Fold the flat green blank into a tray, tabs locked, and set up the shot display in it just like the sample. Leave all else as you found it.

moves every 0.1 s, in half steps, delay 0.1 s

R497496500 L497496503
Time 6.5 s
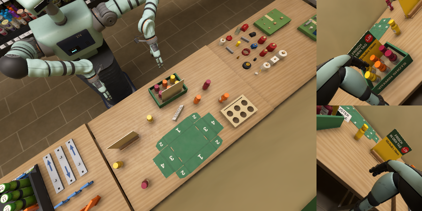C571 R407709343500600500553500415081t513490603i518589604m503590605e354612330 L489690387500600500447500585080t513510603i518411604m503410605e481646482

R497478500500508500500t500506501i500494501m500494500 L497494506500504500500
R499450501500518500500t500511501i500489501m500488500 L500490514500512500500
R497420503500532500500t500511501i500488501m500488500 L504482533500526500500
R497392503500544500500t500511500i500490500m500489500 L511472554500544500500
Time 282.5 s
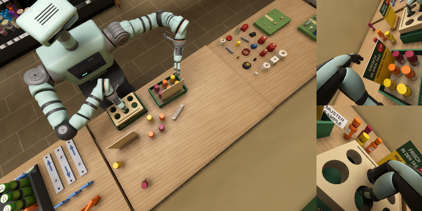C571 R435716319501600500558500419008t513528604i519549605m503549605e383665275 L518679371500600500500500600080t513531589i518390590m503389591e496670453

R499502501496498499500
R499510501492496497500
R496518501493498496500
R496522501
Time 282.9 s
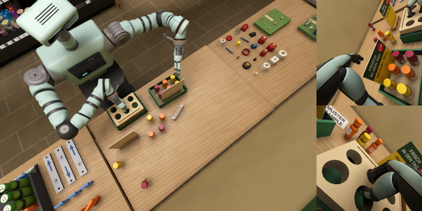C571 R436718319502600497559496420008t513528604i519549605m503549605e383666276 L518679372500600500500500600080t513531589i518390590m503389591e496670453

R499530501e492538506
R499538501
R497544500500500500500
R497544500
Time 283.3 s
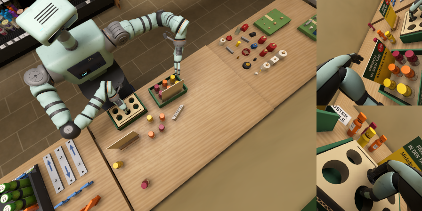C571 R436726319503600496559495420008t513528604i519549605m503549605e382673277 L518679372500600500500500600080t513531589i518390590m503389591e496670453

R497536500
R497526500
R497514503
R499504501
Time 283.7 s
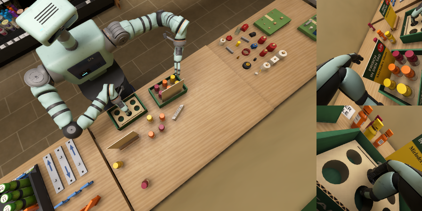C571 R436734319502600496559495420008t513528604i519549605m503549605e380679278 L519679371500600500500500600080t513531589i518390590m503389591e496670453

R497500500
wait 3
Rt501507498i499495499m501497499
R499496501t500501500i500499500m500499500
Rt500499500i500501500m500501500
R497494500t500499500i500502500m499502500
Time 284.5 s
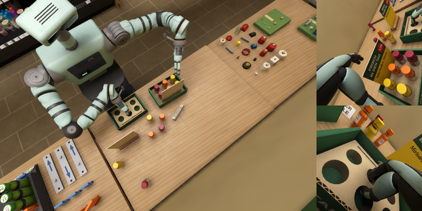C571 R436734319503600496559495420009t513527605i518549605m503549605e380680278 L518679372500600500500500600080t513531589i518390590m503389591e496670453

R497482500t500498500i500502500m500503500
R497464500500498500500t500498500i500503500m500503500
R497428500500492500500t500492500i500508500m500509500
R499394501500482500500t500488500i500514500m500513500
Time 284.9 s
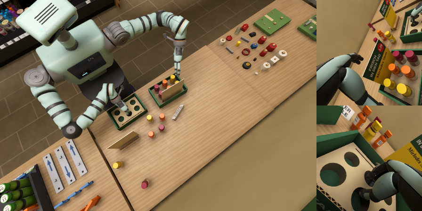C571 R436730319502600496560495420014t513525605i518552605m503552605e381678278 L518679371500600500500500600080t513531589i518390590m503389591e496670453

R507380499501470501500t500484500i500517500m500517500
R521388493501460501500t500487500i499514500m501514500e477458477
R558424485501456501500
R593464478501454501500
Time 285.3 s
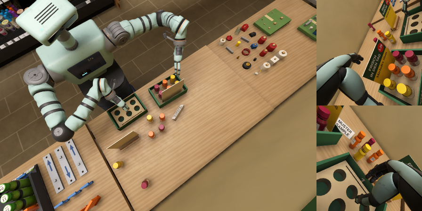C571 R438707319503600497575496434046t513510605i518569606m503569606e378664273 L518679372500600500500500600080t513531589i518390590m503389591e496670453

R612488473500454500500
R617498471501454499500i500501500
R616500472501454499500
R616502472501454499500
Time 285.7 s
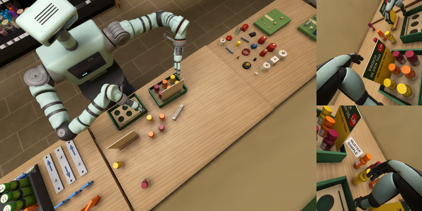C571 R461702313501600499593499464053t513506605i518572606m504572605e381671276 L519679371500600500500500600080t513531589i518390590m503389591e496670453

R616502472501456499500
R612502473500458497500
R591502478499464499500
R564504485499474499500
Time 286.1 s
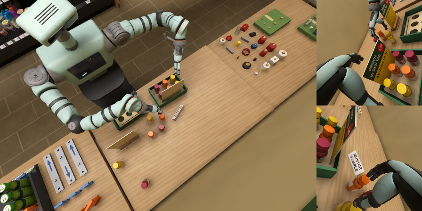C571 R487702307500600501600500497054t513506605i518572606m504573605e394670285 L518679371500600500500500600080t513531589i518390590m503389591e496670453

R531502492500486497500
hold
R497500500
R497500500
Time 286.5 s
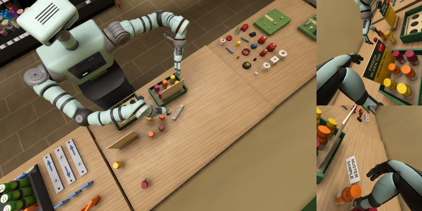C571 R496703305500600501599500510054t513506605i518572606m504573605e400668292 L519679372500600500500500600080t513531589i518390590m503389591e496670453

hold
hold
hold
hold
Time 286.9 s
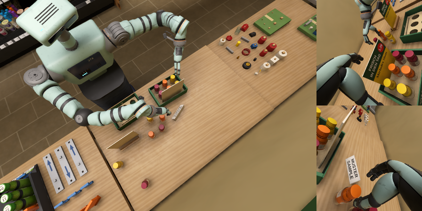C571 R496703305500600501600500510054t513506605i518572606m504573605e400668292 L519679372500600500500500600080t513531589i518390590m503389591e496670453

R494496500
hold
R494498500
hold
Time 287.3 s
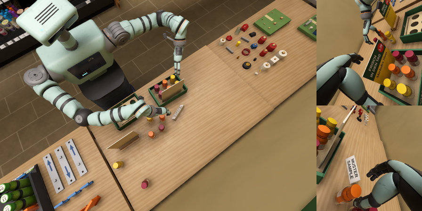C571 R496703305500600501600500510054t513506605i518572606m504573605e400668292 L518679372500600500500500600080t513531589i518390590m503389591e496670453

hold
R499522501t500503500i500496500m500495500
R500548503
R500548503i500496500m500495500
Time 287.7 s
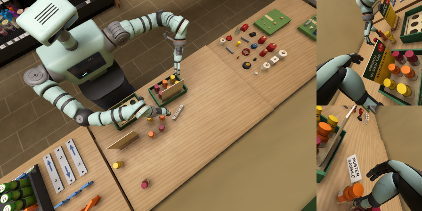C571 R496707305500600501600500510051t513507605i518571606m504570606e400669292 L518679372500600500500500600080t513531589i518390590m503389591e496670453

R497534500t500503500i500495500m500495500
R496518501i500495500m500495500
R496506501t500503500i500495500m500495500
Rt500503500i500494500m500495500
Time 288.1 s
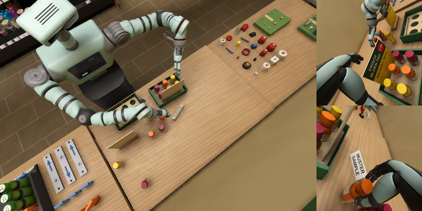C571 R496714305500600501600500510042t513510605i518565606m504564606e400674294 L519679371500600500500500600080t513531589i518390590m503389591e496670453

Rt500504500i500494500m500494500
Rt500505500i500494500m500494500
Rt500505500i500494500m500494500
Rt500505500i500494500m500494500
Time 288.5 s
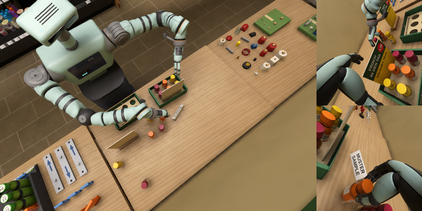C571 R496715305500600501600500510030t513515605i518558606m504557606e400674294 L519679372500600500500500600080t513531589i518390590m503389591e496670453

Rt500506500i500494500m500494500
Rt500502499i500498499m500499499
Rt500508498i500495498m500498498
R496492501t501515496i500492497m500497498
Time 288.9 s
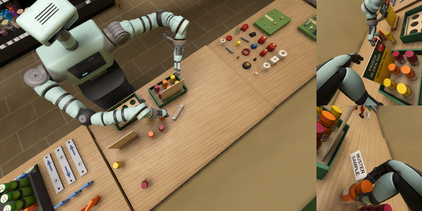C571 R496714305500600501600500510026t513516605i518555606m504554606e400674294 L518679372500600500500500600080t513531589i518390590m503389591e496670453

R496480501t501519495i500489497m500495498
R497438500499490499500t501518496
R494398500499480499500i499488496m500494498
R487380501500476500500
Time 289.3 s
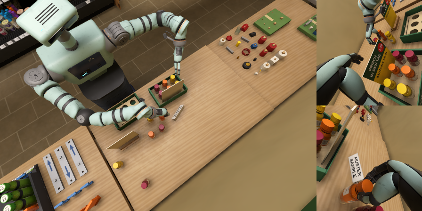C571 R496706305501600500599499515023t513519604i518555606m504554605e400671293 L519679371500600500500500600080t513531589i518390590m503389591e496670453

R473386504500476500500
R441416511500476500500
R405450513500474500500
R385478513501474501500
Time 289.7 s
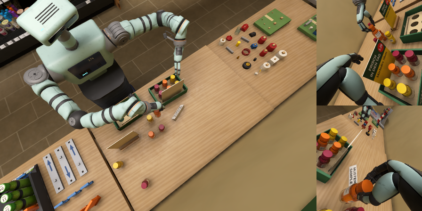C571 R487685307501600500594499533023t513518604i518554605m503554605e398662288 L519679372500600500500500600080t513531589i518390590m503389591e496670453

R380494515501474501500
R380500518501474501500
R380500518500474503500
R381504520501474504500
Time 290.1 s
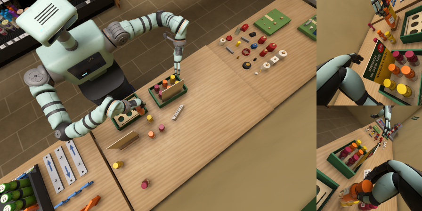C571 R462684310502600500586498551023t513518604i518554605m503554605e381667274 L518679371500600500500500600080t513531589i518390590m503389591e496670453

R385514518501474504500
R409548514503474503500
R439580510503476503500
R469580506501480501500
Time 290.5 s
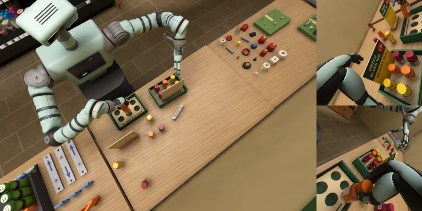C571 R441691314501600500575499566023t513518604i518554605m503554605e364673268 L518679372500600500500500600080t513531589i518390590m503389591e496670453

R489562503500484503500
R496534501
R499508501500498500500
hold
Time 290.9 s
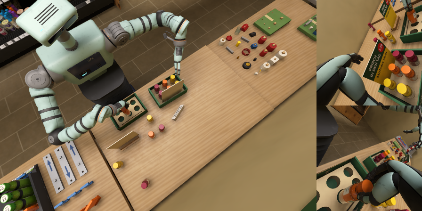C571 R439703314500600500568500573023t513518604i518554605m503554605e360683271 L519679371500600500500500600080t513531589i518390590m503389591e496670453

hold
R497502503
R499506504
R499508504t503517495
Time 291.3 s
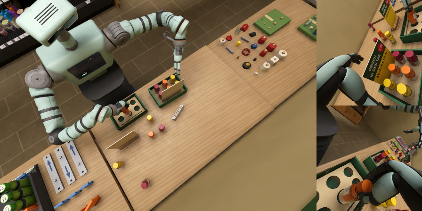C571 R439704314500600501568499573023t513518604i518554605m503554605e360684271 L518679371500600500500500600080t513531589i518390590m503389591e496670453

R499512501
R497518500
R497524500
R497526500
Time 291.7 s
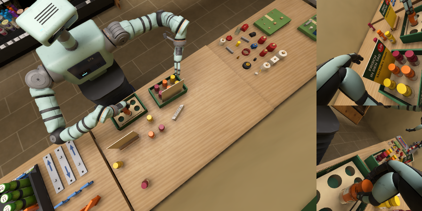C571 R439708315500600501568499573023t514518604i518554605m503553605e360686272 L519679372500600500500500600080t513531589i518390590m503389591e496670453

R499526501
R497520503
R496512501
R497504500
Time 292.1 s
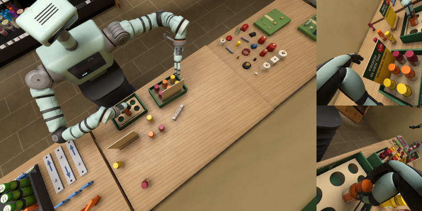C571 R439713315500600501568499573023t514518604i518554605m503553605e358690273 L519679371500600500500500600080t513531589i518390590m503389591e496670453

Rt501517496
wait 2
Rt500509498i500494498m500498499
R496496501t501500500i500500501m500500501
Rt500499500i500501500m500501500
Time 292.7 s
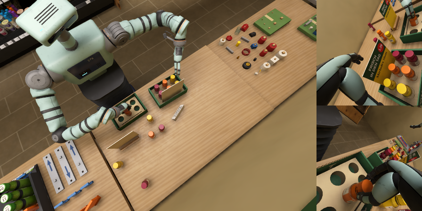C571 R439714315500600501568499573023t514518604i518554605m503554605e358690274 L518679372500600500500500600080t513531589i518390590m503389591e496670453

R497492500t500499500i500501500m500502500
R499480499t500498499i500502499m500502499e507496499
R503466497500504500500t500498500i500503500m500503500
R527448487500524500500t500493500i500510500m500511500
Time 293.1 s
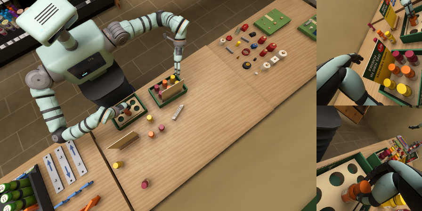C571 R439711314500600501569499573028t514516604i518557605m503556605e359690273 L518679371500600500500500600080t513531589i518390590m503389591e496670453

R554438475500544500500t499488500i500515500m500516500
R576460463500556500500t499491500
R592486456499560499500t499496500m500508500
R596496452499560499500e559490523
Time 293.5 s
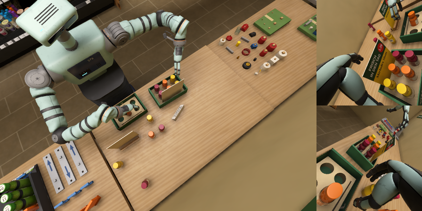C571 R453702308500600501589500545053t513506604i518571605m503571605e366682272 L518679372500600500500500600080t513531589i518390590m503389591e496670453

R595500454499560499500
R596500455500560497500
R596500452500562497500
R595500454499562499500
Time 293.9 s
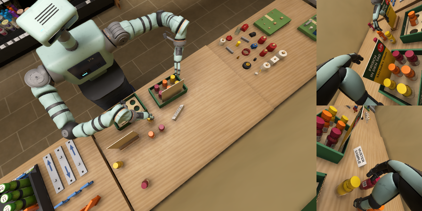C571 R475703297500600502600500502054t513506604i518572605m503572605e380678277 L519679371500600500500500600080t513531589i518390590m503389591e496670453

R592500456496558499500
R575500465497548497500
R552500473497536497500
R525498486497518497500
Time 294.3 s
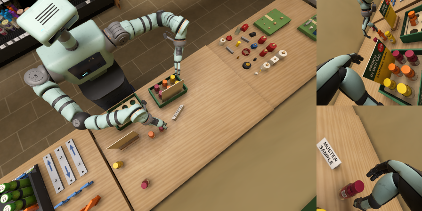C571 R493703288500600502593501463054t513506604i518572605m503573605e396670288 L519679372500600500500500600080t513531589i518390590m503389591e496670453

R504498496
R496498499499502499500
hold
hold
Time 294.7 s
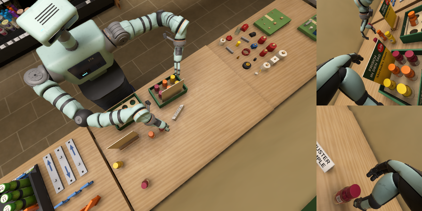C571 R495703287500600501591500458054t513506604i518572605m503573605e400669292 L518679371500600500500500600080t513531589i518390590m503389591e496670453

R499524504t500504500i500497500m500497500
R497550506t500506500i500495500m500495500
R497548503i500495500m500495500
R497534500t500505500i500495500m500495500
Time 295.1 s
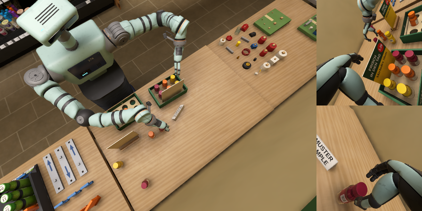C571 R495711288500600500591500458047t513510604i518569605m503569605e400671292 L519679372500600500500500600080t513531589i518390590m503389591e496670453

R496518501t500504500i500495500m500495500
R496506501t500504500i500495500m500495500
R496500501t500504500i500495500m500495500
Rt500504500i500495500m500495500
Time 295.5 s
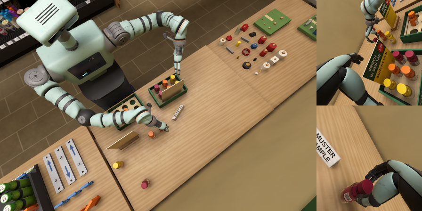C571 R495715288500600500591500458036t513514604i518563605m503563605e399674293 L518679372500600500500500600080t513531589i518390590m503389591e496670453

Rt500504500i500495500m500495500
Rt500504500i500495500m500495500
Rt500504500i500495500m500495500
Rt500504500i500495500m500495500
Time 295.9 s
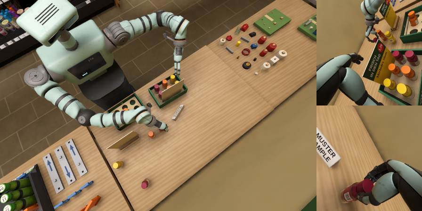C571 R495715288500600500591500458027t513518604i518557605m503558605e399674293 L519679372500600500500500600080t513531589i518390590m503389591e496670453

Rt500502499i500498499m500499499
Rt501509498i500495498m500498498
R497492500t501515496i499492497m500496498
R497478500500496500500t501517496i499491497
R496442501500478500500i499490497m500494498
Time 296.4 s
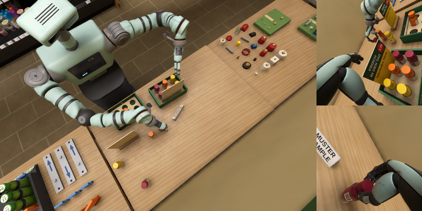C571 R495714288500600500591500458024t513520604i518556605m503556605e399674293 L519679371500600500500500600080t513531589i518390590m503389591e496670453

R496406501500460500500
R492392500500452500500
R483394506500448500500
R458414514501444499500
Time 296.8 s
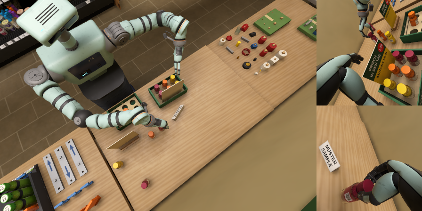C571 R495698288500600500598500483023t513520604i517556605m503556605e399667290 L518679371500600500500500600080t513531589i518390590m503389591e496670453

R431438524501444499500
R409466528500444500500
R398488531500444500500
R395498534501446501500
